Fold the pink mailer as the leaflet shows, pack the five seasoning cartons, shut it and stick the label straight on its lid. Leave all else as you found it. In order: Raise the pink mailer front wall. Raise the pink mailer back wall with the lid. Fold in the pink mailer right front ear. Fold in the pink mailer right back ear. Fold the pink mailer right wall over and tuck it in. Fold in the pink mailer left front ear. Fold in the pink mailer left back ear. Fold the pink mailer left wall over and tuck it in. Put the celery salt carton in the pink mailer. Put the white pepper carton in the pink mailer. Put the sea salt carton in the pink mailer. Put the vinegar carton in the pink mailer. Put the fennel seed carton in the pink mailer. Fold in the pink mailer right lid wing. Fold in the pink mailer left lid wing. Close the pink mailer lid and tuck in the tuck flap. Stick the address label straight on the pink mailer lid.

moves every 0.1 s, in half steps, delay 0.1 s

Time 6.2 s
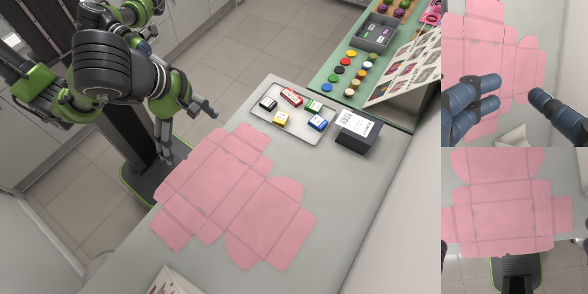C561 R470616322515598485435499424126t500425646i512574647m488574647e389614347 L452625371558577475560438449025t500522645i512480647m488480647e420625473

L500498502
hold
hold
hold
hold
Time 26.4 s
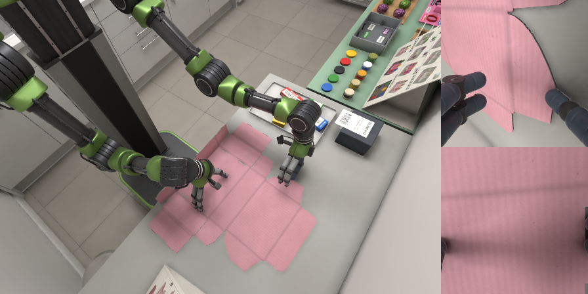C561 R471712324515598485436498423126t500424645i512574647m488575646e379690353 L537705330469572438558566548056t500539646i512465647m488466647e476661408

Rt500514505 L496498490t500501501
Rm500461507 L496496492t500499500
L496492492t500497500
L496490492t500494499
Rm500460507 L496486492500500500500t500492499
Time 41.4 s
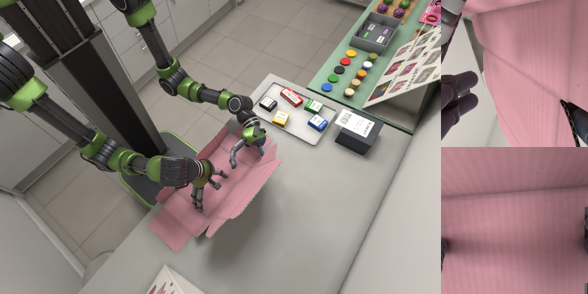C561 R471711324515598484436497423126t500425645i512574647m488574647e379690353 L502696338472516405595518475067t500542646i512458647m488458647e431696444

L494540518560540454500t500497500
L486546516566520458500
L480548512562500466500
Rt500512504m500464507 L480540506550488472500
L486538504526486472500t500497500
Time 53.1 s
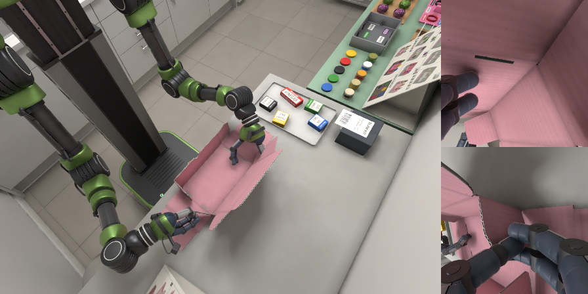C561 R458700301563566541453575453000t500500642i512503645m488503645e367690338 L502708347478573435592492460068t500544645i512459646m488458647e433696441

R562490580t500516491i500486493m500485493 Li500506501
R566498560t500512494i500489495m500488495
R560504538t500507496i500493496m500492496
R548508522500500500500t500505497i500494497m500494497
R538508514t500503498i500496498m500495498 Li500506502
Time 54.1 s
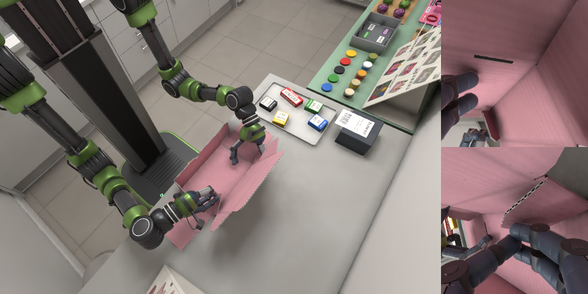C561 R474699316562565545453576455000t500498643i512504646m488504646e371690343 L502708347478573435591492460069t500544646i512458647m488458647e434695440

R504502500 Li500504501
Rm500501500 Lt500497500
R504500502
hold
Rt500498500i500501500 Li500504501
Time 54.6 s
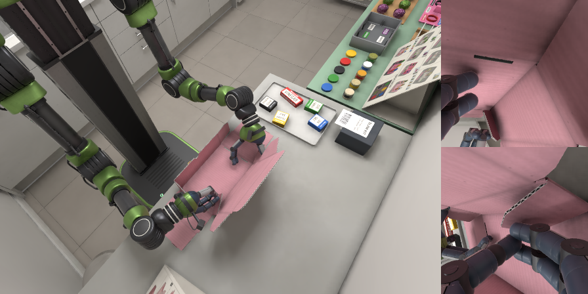C561 R474699315562565545453576455000t500498643i512505646m488505646e371690343 L502708347478573435591492460068t500543645i512458647m488458647e434695440

Lt500498500
hold
Rt500498501 Li500503501
Lt500498500
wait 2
R482496496t500496501i500503501m500503501 L490528506498496498500
R462494488t500489502i500509501m500509501 L484526506498492498500
R438492472t500481503i500516502m500516502 L484526506
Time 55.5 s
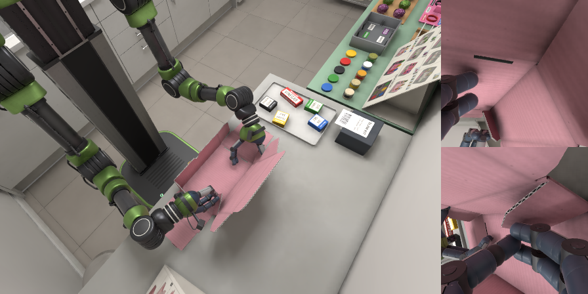C561 R473699315562565545453576455000t500497643i512505645m488505646e371690343 L502708347478572435592492461068t500544645i512458646m488458647e433696441

R426494458t500483502i500515501m500515501 Li500500502
R426500440i500511500m500510500 L490526502t500497501
R432506426498500500500t500496500i500505500m500504500 Li500497502
R426502424488500500500i500501500 L494526502496496500500i500495502
R414494428478500502500 L494524502496494496500t500496501i500494502
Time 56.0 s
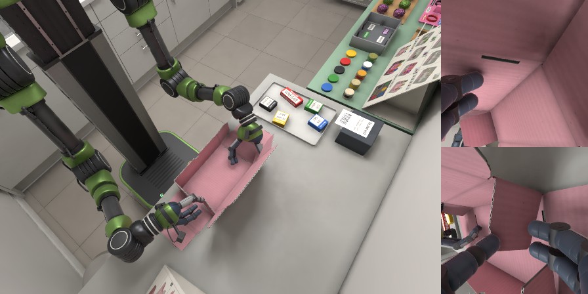C561 R459698305562564544453576455028t500477646i512522647m488521647e366691341 L501708348481573434592491463068t500545645i512463647m488458647e431696442

R402492432474498504500t500501500 L492524504492492494500i500493502
R398500436476498508500m500499500 L492522504490492490500t500496500i500492501
R400516436482498512500t500501500i500499500 L492522504488492488500t500496500i500491501
R408530440488496516500 L492520504490492488500i500489501
R436536460496490516500 L494520504492492490500i500488502
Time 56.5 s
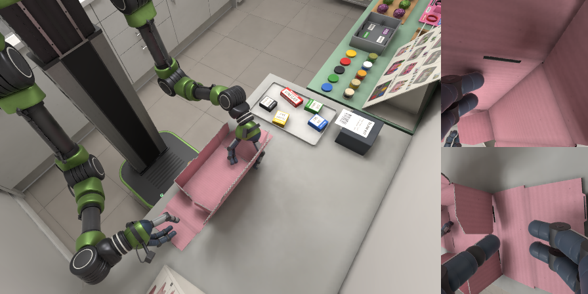C561 R439699290560572534452567443027t500478646i512521647m488521647e361691336 L500708348486570430593484466065t500543646i512463646m488458647e428697445

R466536484500484516500 Li500486502
R488526500 Lt500498500i500484502
Li500483502
Lt500499500i500482502
L496522500i500481502
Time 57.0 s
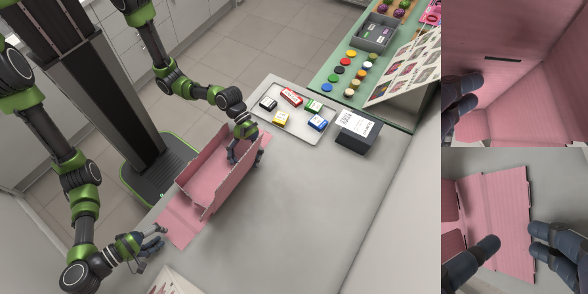C561 R431705285551578537450562439026t500478646i512521647m488521647e361689332 L500707349490568428593481469065t500542646i512463645m488458647e425697447

Li500480502
Li500479502
Lt500500499i500478502
Li500477502
R498500500 Li500476501
Li500475501
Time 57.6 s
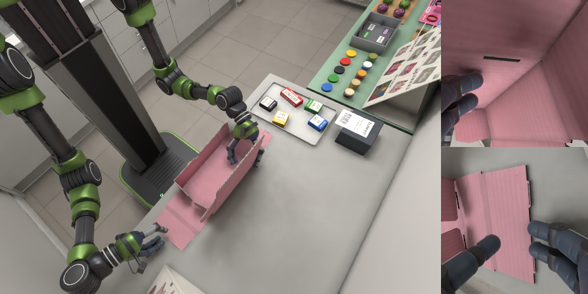C561 R431705285551578537450561439026t500478646i512521647m488521647e361689332 L500707349490568428593480469066t500543645i512463646m488458647e425697447

Lt500499500i500474500
Li500473500
Li500472500
Li500471500
Li500470499
Lt500481500
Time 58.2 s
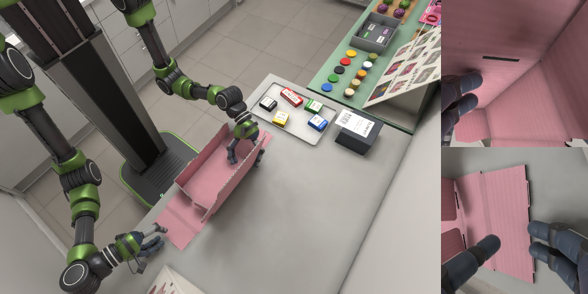C561 R431705285551578537450561439026t500478646i512521647m488521647e361689332 L501707349490568428593480469067t500544645i512462646m488458647e425697446

Lt500479500
hold
hold
hold
hold
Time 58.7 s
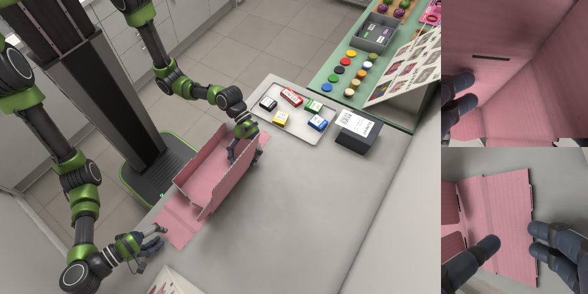C561 R431705285551578537450561439026t500478646i512521647m488521647e361689332 L501707348491568427593480470055t500528646i512455647m488458647e425697446

hold
hold
hold
hold
Lt500482499
Lt500481499
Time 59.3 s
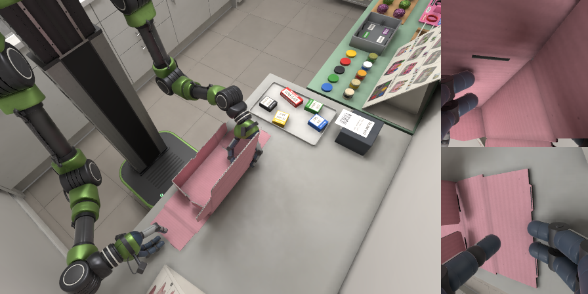C561 R431705285551578537450561439026t500478646i512521647m488521647e361689332 L501707348491568427593480470054t500527646i512455647m488458647e425697446

hold
hold
hold
hold
hold
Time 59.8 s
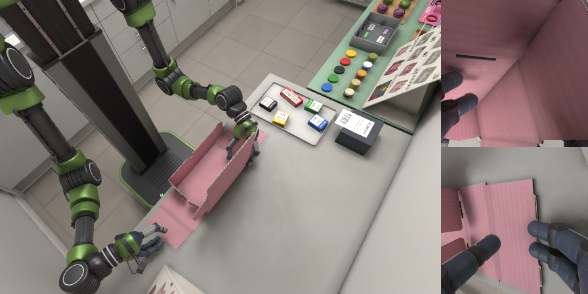C561 R431705285551578537450561439026t500478646i512521647m488521647e361689332 L500707348490568427594482470046t500514647i512444646m488458647e425697446

hold
hold
L496526502
L496522502
L496520502
L496518502
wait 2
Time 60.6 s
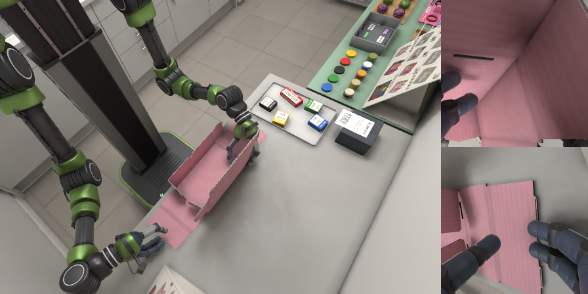C561 R431705285551578537450561439026t500478646i512521647m488521647e361689332 L500707348490568428594482470046t500513646i512443646m488458647e426697446

L494514504
L494510504
L496510502
hold
Lt500493498i500498500
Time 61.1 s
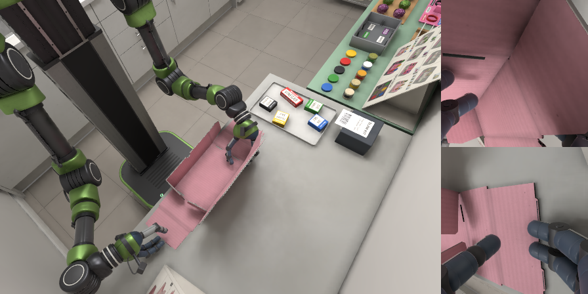C561 R431705285551578537450561439026t500478646i512521647m488521647e361689332 L500706348490569428593482469048t500511646i512435645m488458647e425697446

Lt500491498i500502501
Lt500489498i500503501
Lt500490498i500504502
Li500498500
Lt500493493
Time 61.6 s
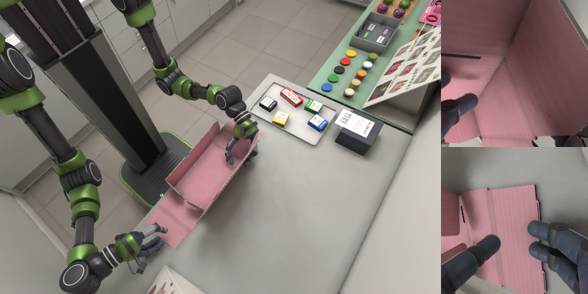C561 R431705285551578537450561439026t500478646i512521647m488521647e361689332 L500706348490568428593481470042t500505646i512434645m488458647e425697446

Lt500495494i500499500
Li500501501
Li500503501
hold
Li501502501
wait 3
L500514502t500507503i500511502m500505500
L500518502i500518502m500512500
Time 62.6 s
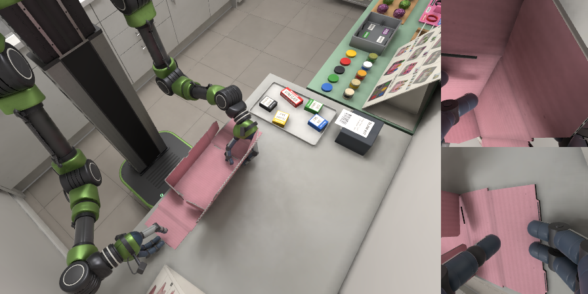C561 R431705285551578537450561439026t500478646i512521647m488521647e361689332 L500706348490569428593482469042t500504642i512432644m488458647e425697446

L500520502
L502520502i500519503m500505500
L504522500i500519503m500503500
Lt500499500i500519503
L504524500
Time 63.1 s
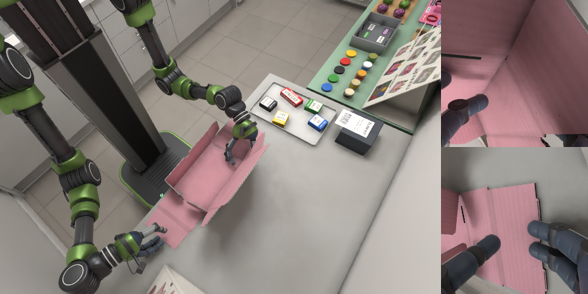C561 R430705285551578537450561439026t500478646i512521647m488521647e361689332 L499707349489568428594483469044t500513646i512435644m488468647e425697446

Li500519503
L504524500i500519503
Li500519503
L506526500i500508503
Lt500522499i500536502
Lt500525498i500543501
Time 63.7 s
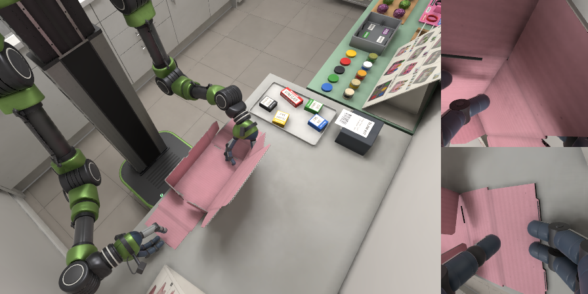C561 R430705285551578537450561439026t500478646i512521647m488521647e361689332 L499707349488568428594484469045t500514646i512435644m488469647e426697446

L504526500t500524497i500549500
L506526498t500506499i500518502
Lt500502500i500502501
L504520500t500501501i500498502
Lt500497500i500502501m500503499
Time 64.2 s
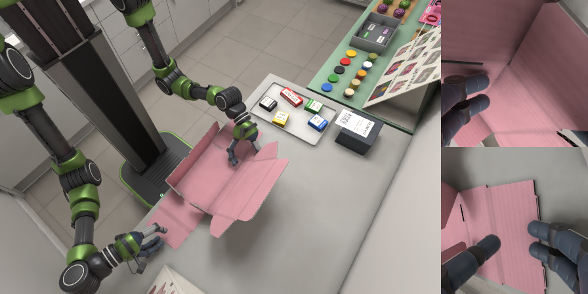C561 R431705285551578537450561439026t500478646i512521647m488521647e361689332 L500708348490568428594482470052t500538645i512468645m488469647e425697447

Lt500484498i500511500m500512497
L502522502t500471492i500519497m500521494
Lt500469490i500523495m500522493
L504522500t500485495i500517497m500511497
Lt500493499i500510500m500507500
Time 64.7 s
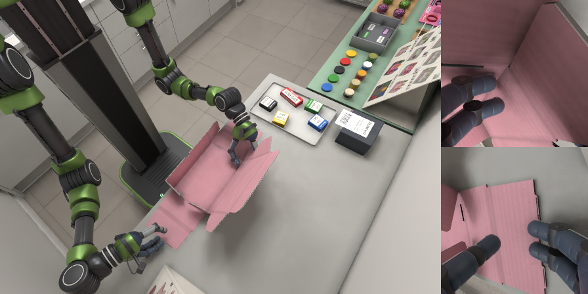C561 R431705285551578537450561439026t500478646i512521647m488521647e361689332 L499709348490568428593481470014t500515640i512481642m488487642e424697447

Lt500501503i500504503m500500503
Lt500504503i500501503m500497503
Lt500506503i500498503m500494503
Lt500506502i500496503m500494502
Lt500505502i500495503m500495502
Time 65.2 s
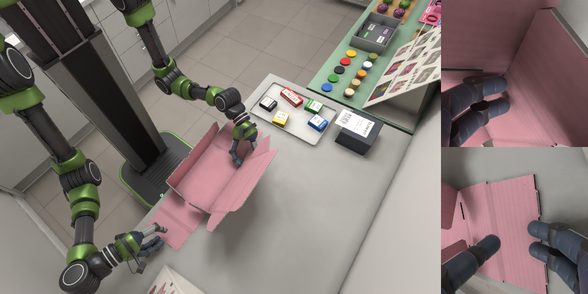C561 R431705285551578537450561439026t500478646i512521647m488521647e361689332 L499709349491568428593480469015t500518643i512485643m488488644e424697447

Lt500504501i500494503m500496501
Lt500503501
Lt500503501m500498501
Li500493504
Lm500498501
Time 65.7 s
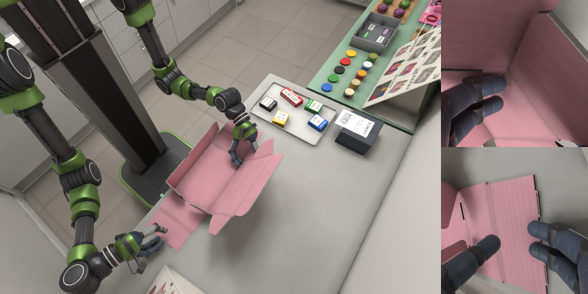C561 R431705285551578537450561439026t500478646i512521647m488521647e361689332 L500709349491568428593480469024t500525645i512484643m488482646e424697447

Lm500499500
L504516498
L508516494t500501500
L514516490
L520516486
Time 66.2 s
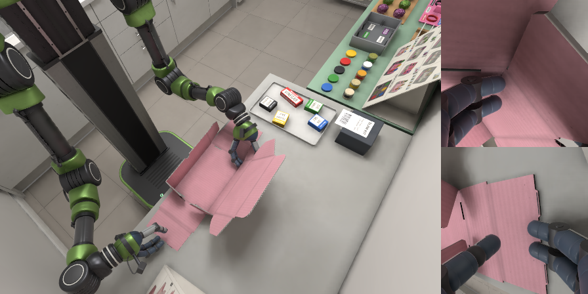C561 R430705285551578537450561439026t500478646i512521647m488521647e361689332 L500709348491568428593480469028t500527645i512483643m488481646e424697447

L524518484
L524518484
L522516484
L518514488
L514510492
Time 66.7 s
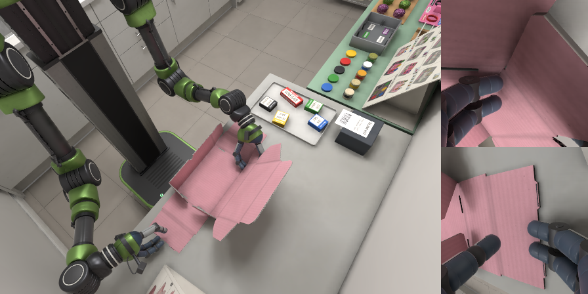C561 R430705285551578537450561439026t500478646i512521647m488521647e361689332 L504709345491568428593480469029t500527645i512481643m488481646e428697444

L510506494
L504502496
L502498498
L500496500
hold
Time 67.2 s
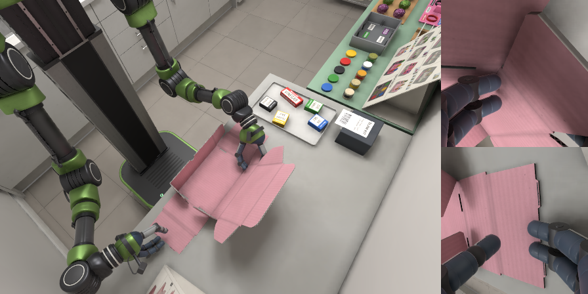C561 R431706285551578537450561439026t500478646i512521647m488521647e361689332 L506708344491569428593480469030t500527645i512479646m488481646e430696443

hold
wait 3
L498498502
L498498504
hold
hold
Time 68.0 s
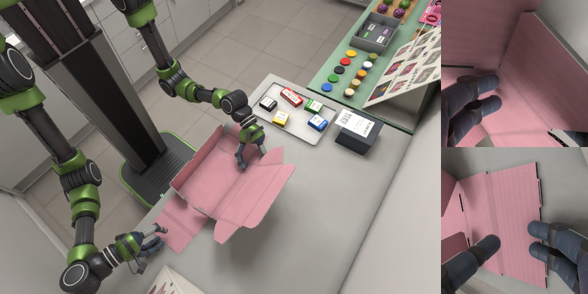C561 R431705285551578537450561439026t500478646i512521647m488521647e361689332 L505708345491569428593480470031t500527645i512477647m488481646e429696443

hold
L498498502
L494496502
L492496502t500501500i500499500m500499500
L492496502500498500500t500503500i500498500m500497500
L492496502t500504500i500496500m500496500
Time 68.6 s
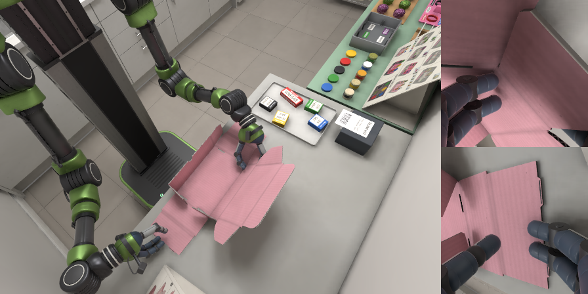C561 R431705285551578537450561439026t500478646i512521647m488521647e361689332 L505708345492569428593480470032t500528645i512476647m488481646e429697443

L492496502t500505500i500495500m500495500
L492496502t500513500i500486500m500484500
L492496502t500523499i500476499m500477500
L490496502500498500500t500532498i500473499m500472500
L490496502t500530497i500477499m500479500
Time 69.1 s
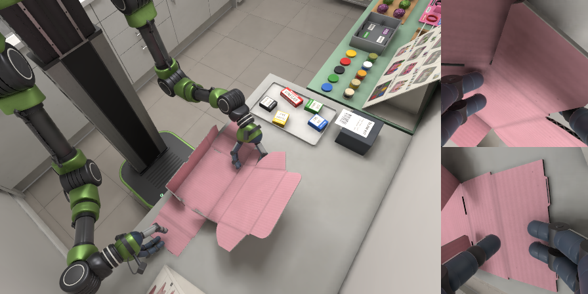C561 R431705285551578537450561439026t500478646i512521647m488521647e361689332 L503707345492569428593480471070t500547645i512459647m488461647e428697444

L490498502t500522496i500482498
L492498502i500486498
L492498502t500498501i500494500
L492498502500498498500t500489503i500501501
L492498502t500487503i500505501
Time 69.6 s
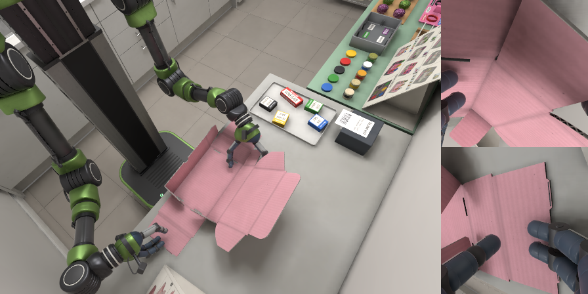C561 R431706285551578537450561439026t500478646i512521647m488521647e361689332 L502706345492569428594480471111t500571643i512440646m488445647e427697444

L490496502t500490502
L492496502t500492501
L492494502t500490502i500507501m500506500
L492496502498498500500t500483501i500513501m500513500
L492496502t500499500i500499500m500499500
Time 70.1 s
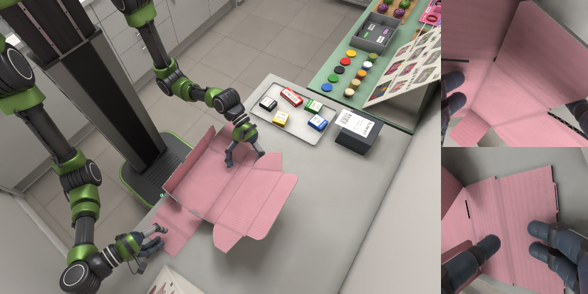C561 R431706285551578537450561439026t500478646i512521647m488521647e361689332 L500706345494569428594480472089t500554646i512447647m488448647e426697445

L492496502t500505499
L492494502t500510499
L492494502t500507499
L492496502500498500500i500499500
L494504502
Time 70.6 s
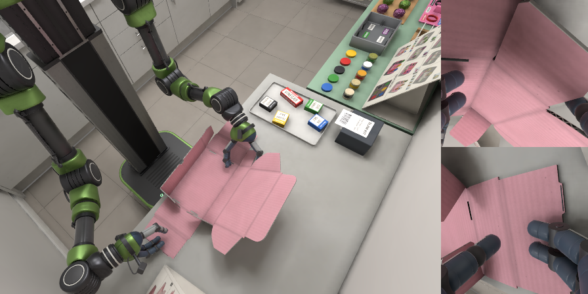C561 R431706285551578537450561439026t500478646i512521647m488521647e361689332 L498705345494568427594480473095t500558645i512445647m488446647e425697446

L496510502
L498518502
L498520502t500499500
L498522504t500498500
L500526502t500497500
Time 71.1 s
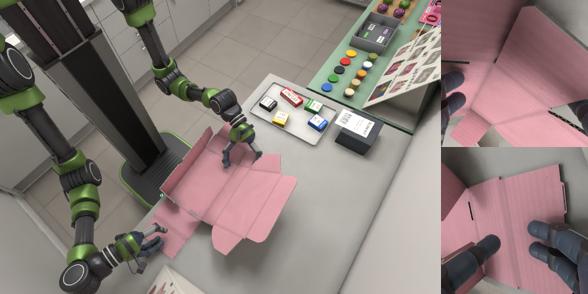C561 R431705285551578537450561439026t500478646i512521647m488521647e361689332 L498706345494568427595480474096t500559645i512446646m488446647e424697447

L502526502
hold
Li500498501
hold
Li500498502
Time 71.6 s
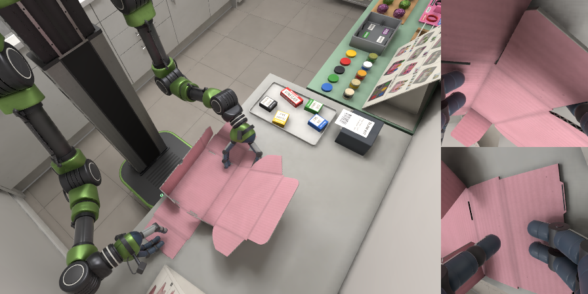C561 R431705285551578537450561439026t500478646i512521647m488521647e361689332 L498707345493568427595482474093t500556645i512446646m488446647e425697446

hold
R500502506500498500500 Li500497502
R500510512500496496500 L498520502
R502518516500494496500 L498518502
R504522516
R504520512 Li500496501
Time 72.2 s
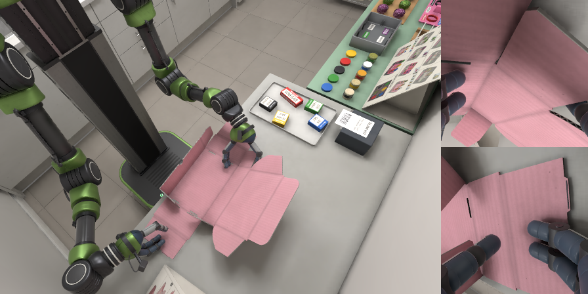C561 R431708287551577538453562438026t500478646i512521647m488521647e361689333 L498707345492568427595483474093t500556645i512446647m488446647e425697446

R504520508500498500500 Lt500500501
R504518508m500503501 L504518502
R508516512502496502500m500506501 L510518504500502492500
R516514522502496504500m500508502 L524520506500506492500i500495500
R524512532m500510503 L538520510502510492500
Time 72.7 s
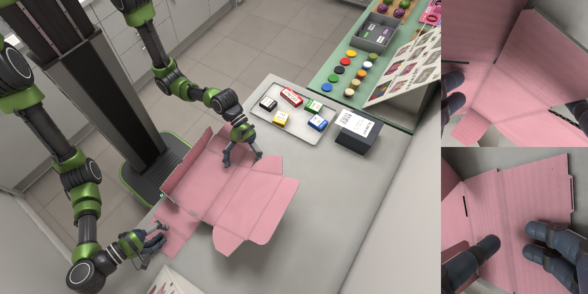C561 R431709288550577539454562436021t500478646i512518646m488514644e361689333 L498706345492568427595482474094t500556646i512444647m488446647e425697446

R530512542502500502500i500503501m500510503 L550520514502512494500
R534512546502506500500i500504501m500512504 L556520514502514492500i500501501
R530512544502508500500m500513504 L552520514502514492500i500504501
R524512536502508500500i500505501m500514504 L542520510i500508502
R516512524m500515505 Lt500500499i500510502
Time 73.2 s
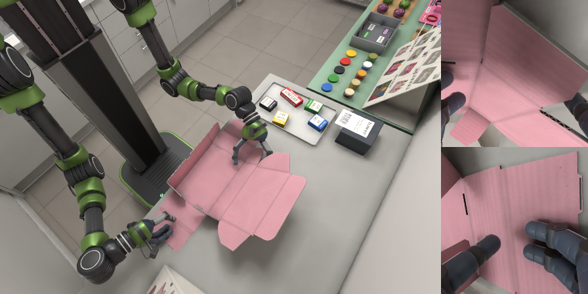C561 R437709296550579537451561437022t500478646i512519646m488515644e361691339 L508707347486568428593483466099t500556646i512435645m488446647e433696442

R508512510i500505502m500516505 L510518504500504490500i500513502
R504512504i500505502m500517505 Li500514503
Ri500505502m500518505 L502518502i500516503
Ri500506502m500519505 Li500517503
Rm500520505 Li500519503
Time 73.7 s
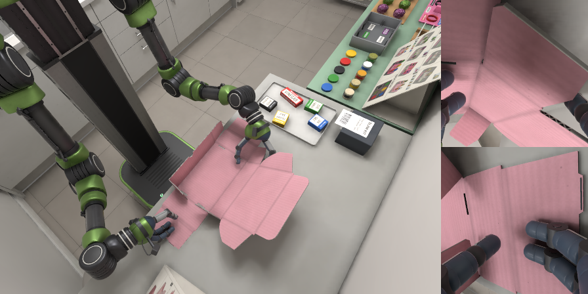C561 R437709297550578537451561438022t500478646i512519646m488516645e361692340 L509707347485568428592483466098t500556645i512437645m488446647e433696441

Ri500506502m500521505 Li500520503
Lt500500501i500521503
Ri500506502m500522505 Li500523503
Rm500523505 L506508500i500524502
Ri500507502m500524505 L506500500500500490500t500499500i500525502
Rm500525505 L506498500504498496500i500523501
Rm500526505 L500494498508492504500
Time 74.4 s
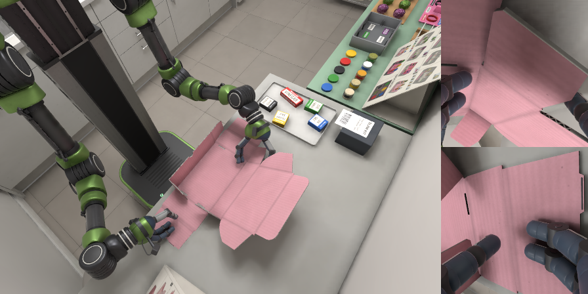C561 R437709297550578537450561438023t500478646i512520647m488516645e361692340 L509707348486569429592482465088t500556646i512457648m488446647e433696442

L494492500512488512500i500494500
Rm500527505 L490492502516484518500i500485500
Ri500507501m500528505 L480496506514488518500i500484499
Rm500529505 L470500508512492514500
L462502508i500495499
